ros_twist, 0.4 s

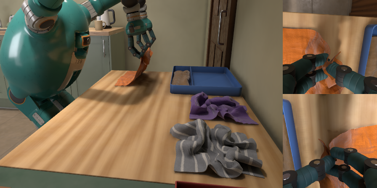R 456 -85 142, 20 0 -98, -98 0 -20, 0, tips 0 -2 141, 12 9 146, -12 -1 142. L 455 117 144, 20 0 -98, 98 0 20, 0, tips 0 3 141, 12 -8 145, -12 -8 145. Base. Camera 635 -1124 318, -16 93 -32, 99 17 -1

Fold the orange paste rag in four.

right_twist: {linear: {x: -0.012, y: -0.045, z: 0.089}, angular: {x: 0.01, y: -0.24, z: 0.00}}
right_gripper: {position: 0.000}
right_thumb: {thumb_x: 0.000, thumb_y: 0.000, thumb_z: 0.000}
right_index: {index_x: 0.000, index_y: 0.000, index_z: 0.000}
right_middle: {middle_x: 0.000, middle_y: 0.000, middle_z: 0.000}
left_twist: {linear: {x: -0.007, y: -0.001, z: 0.087}, angular: {x: 0.00, y: -0.23, z: 0.00}}
left_gripper: {position: 0.000}
left_thumb: {thumb_x: 0.000, thumb_y: 0.000, thumb_z: 0.000}
left_index: {index_x: 0.000, index_y: 0.000, index_z: 0.000}
left_middle: {middle_x: 0.000, middle_y: 0.000, middle_z: 0.000}
cmd_vel: {linear: {x: 0.000, y: 0.000}, angular: {z: 0.000}}
